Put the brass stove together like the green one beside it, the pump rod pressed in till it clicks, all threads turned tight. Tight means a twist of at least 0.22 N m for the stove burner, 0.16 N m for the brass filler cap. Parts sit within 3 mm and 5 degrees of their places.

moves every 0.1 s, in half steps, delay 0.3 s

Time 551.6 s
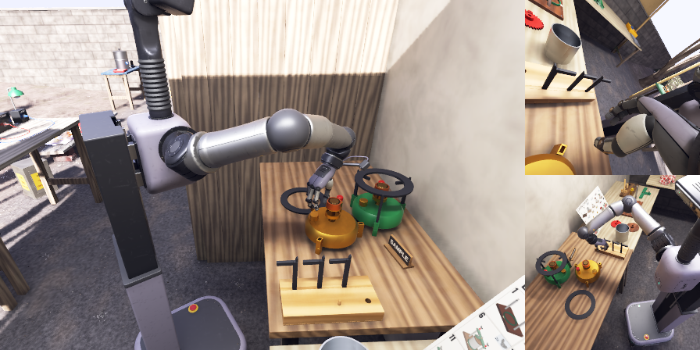C528 R538621423502600502415502447031t512517605i520561605m505561605r492534555e508553385

R462498448500586500500e436592393
R462498450500586500500e430646394
R462500452500586502500e426684418
R462502452500584502500e419684443
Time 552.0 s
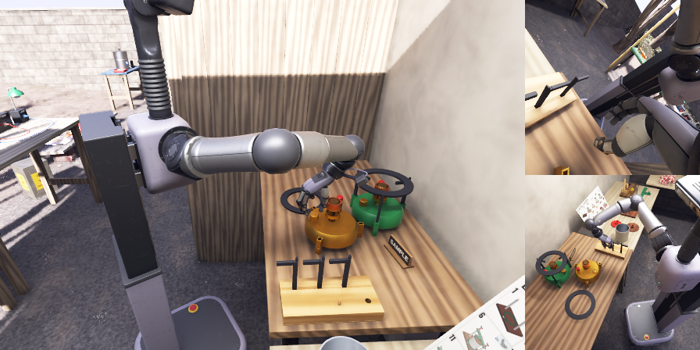C528 R532620414502600500400502495031t512517605i520561605m505561605r492534555e500561368

R462504448500586502500e411646459
R461504446500588502500e403602466
R461502444500588502500e397566466
R461502444500588502500e393538468
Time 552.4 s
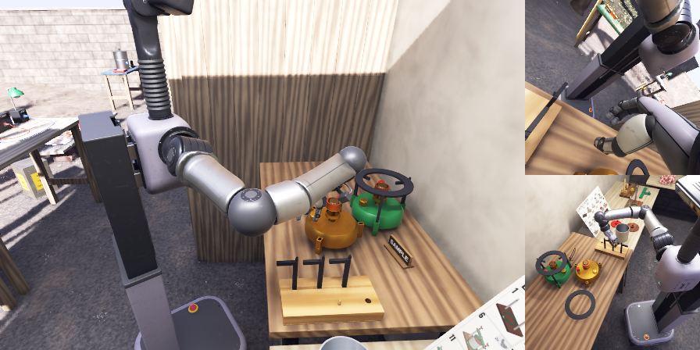C528 R526621406502600500409502542031t512517605i520561605m505561605r492534555e486591356

R463502447500586502500e388522471
R464504449500584502500e385506474
R466508451500580500500e389510485
R471512457500572500500
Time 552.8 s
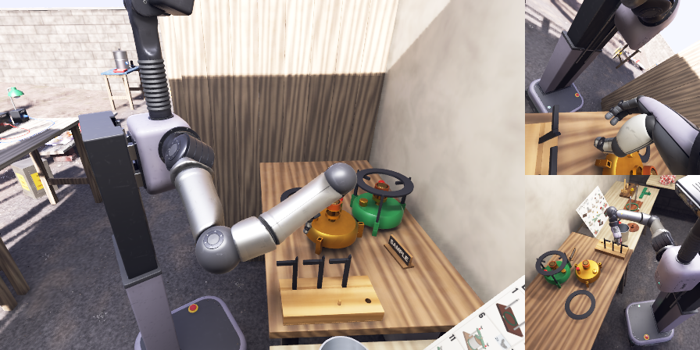C528 R519621396501600500442501581031t512517605i520561605m505561605r492534555e468600351

R475518466500560500500e414512499
R484524480500538500500e439500498
R492528490e464492498
R498522500e484492498
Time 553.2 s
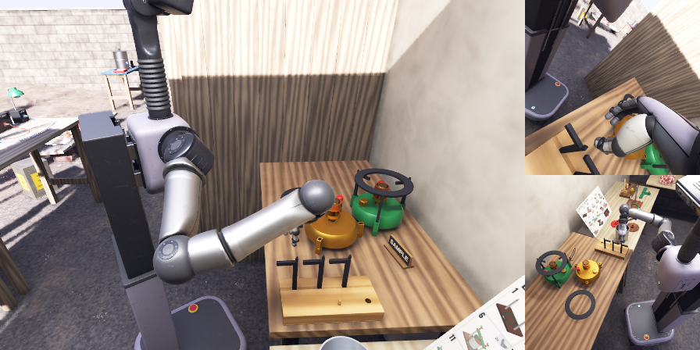C528 R514623388501600500484500599031t512517605i520561605m505561605r492534555e451602349

hold
R502504502500500500500
hold
hold
